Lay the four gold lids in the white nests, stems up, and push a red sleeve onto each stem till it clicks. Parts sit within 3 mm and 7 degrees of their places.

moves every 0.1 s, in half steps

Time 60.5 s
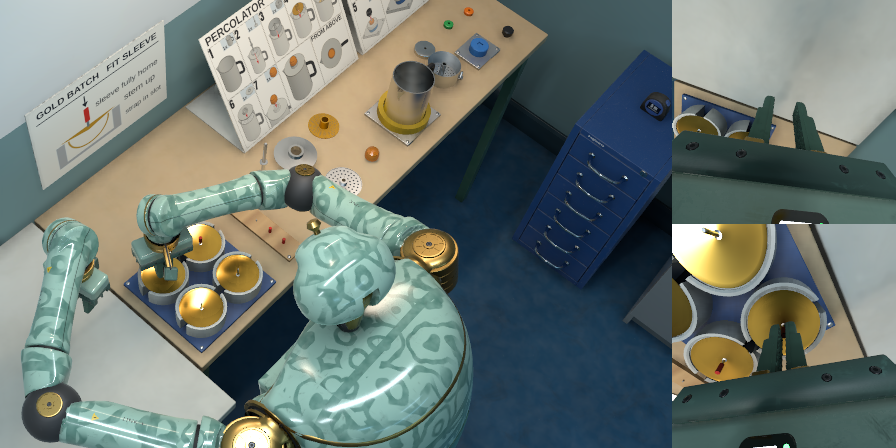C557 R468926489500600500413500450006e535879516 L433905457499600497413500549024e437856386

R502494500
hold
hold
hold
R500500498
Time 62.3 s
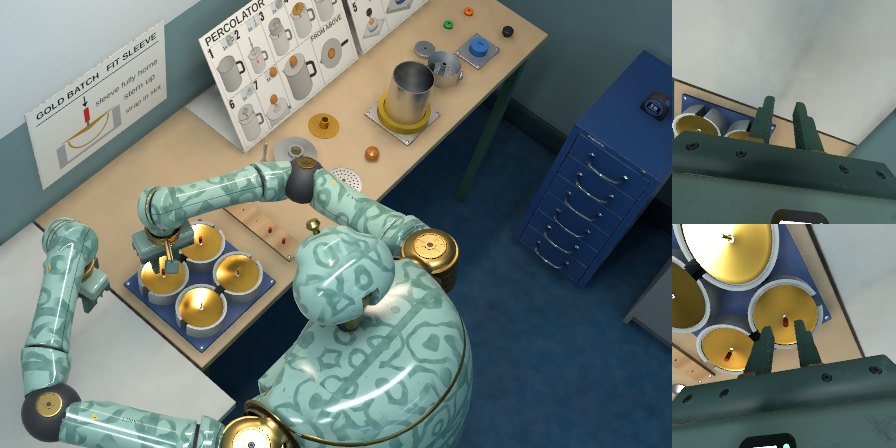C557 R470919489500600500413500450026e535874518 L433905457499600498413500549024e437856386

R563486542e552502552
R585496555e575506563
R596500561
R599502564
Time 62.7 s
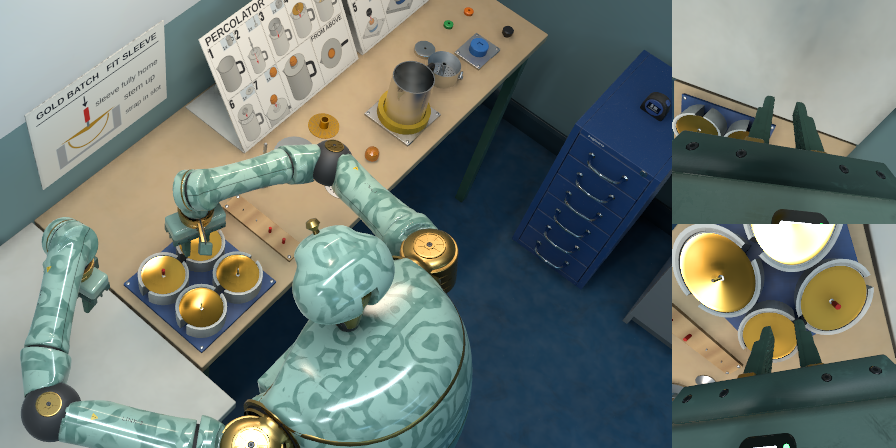C557 R486917500499600500413499450026e551875531 L433905457499600498413500549024e437856386

R599506564
R597508563e604508540
R596514561e604514530
R592524558e604516520
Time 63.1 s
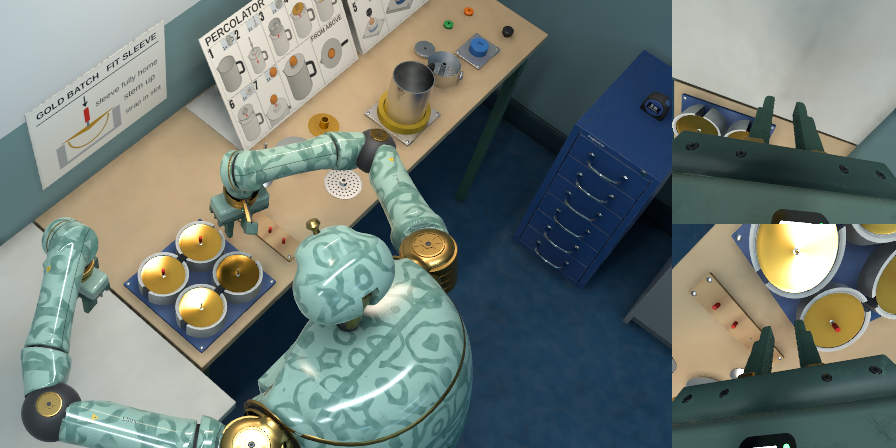C557 R507919514499600500413499450026e573876540 L433905457499600498413500549024e437856386

R583544554e596524510
R570558545e584532499
R547558530
R525548516
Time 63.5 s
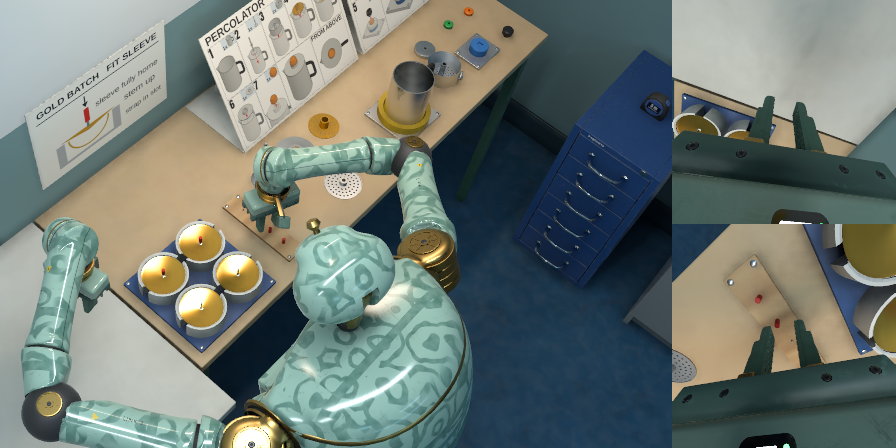C557 R521930523500600499413500450026e591882541 L433905457499600498413500549024e437856386

R511536506
R502524500
R500512500
hold
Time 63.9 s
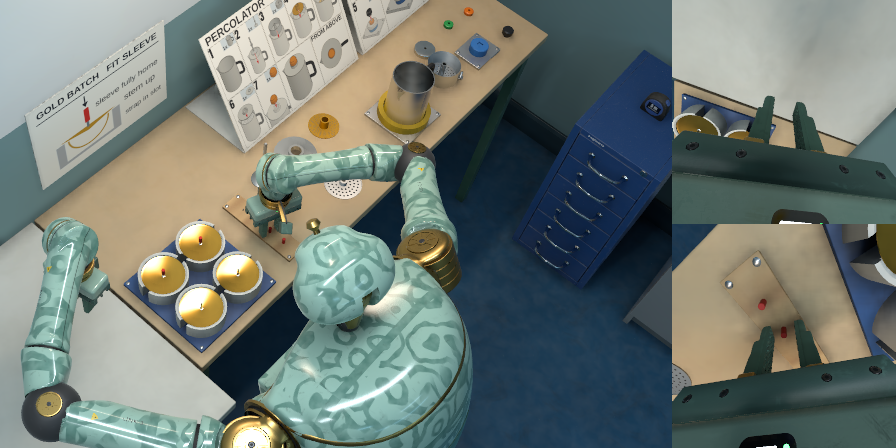C557 R522936524500600500413500450026e593885540 L433905457499600497413500549024e437856386

hold
hold
R500498498500500500474
hold
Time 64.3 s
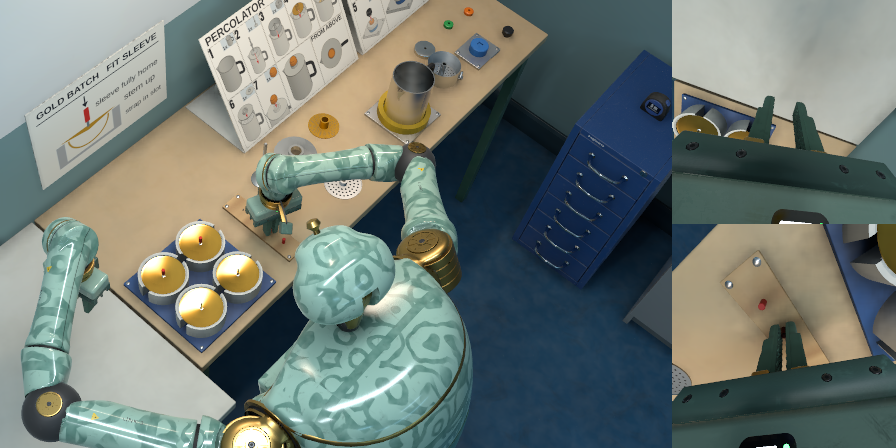C557 R522936524500600500413500450005e593885540 L433905457499600497413500549024e437856386

hold
hold
R500488500
R500468500
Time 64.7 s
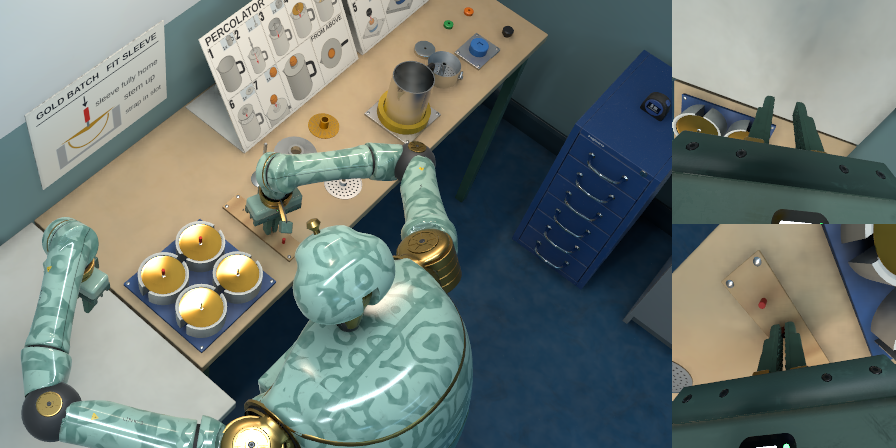C557 R522934524500600500413500450005e593885540 L433905457499600497413500549024e437856387

R499456494
R495458487
R482462470
R464456446
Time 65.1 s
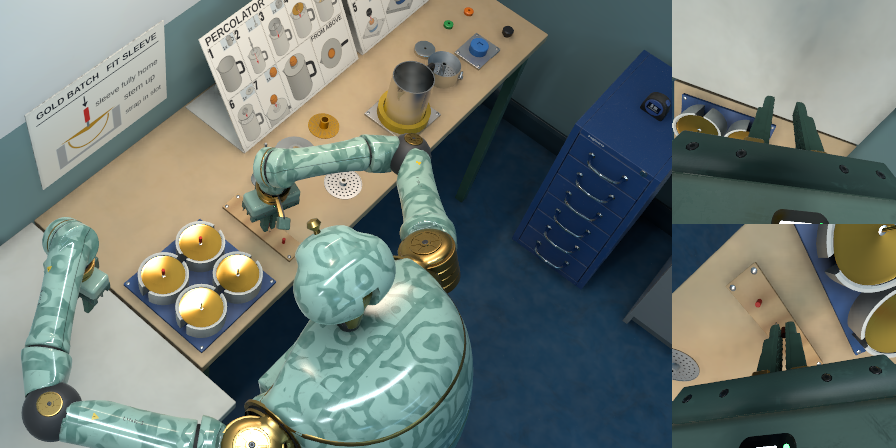C557 R519925519500600500413500450006e589880541 L433905457499600497413500549024e437856386

R454452427
R450456418e414476492
R449468414e409484485
R445482411e407488476
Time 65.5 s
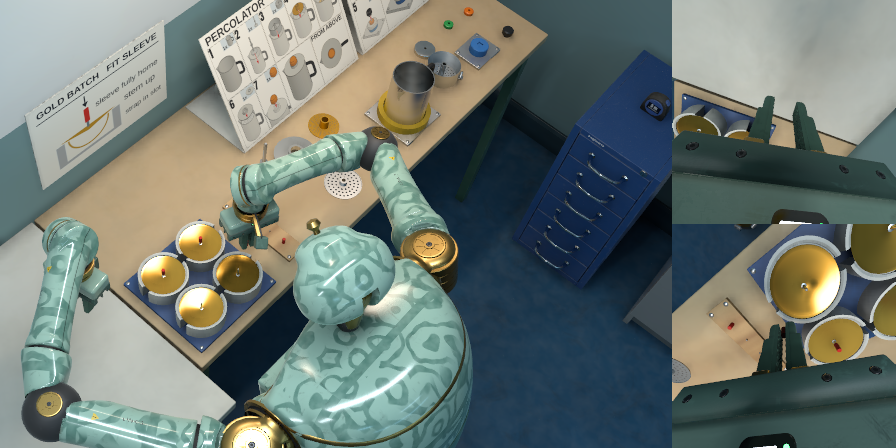C557 R508917501500600500413501450006e571874540 L433905457499600497413500549024e437856387

R443492410e407490468
R444496408e410494461
R444500408e412498453
R443500410e415498447
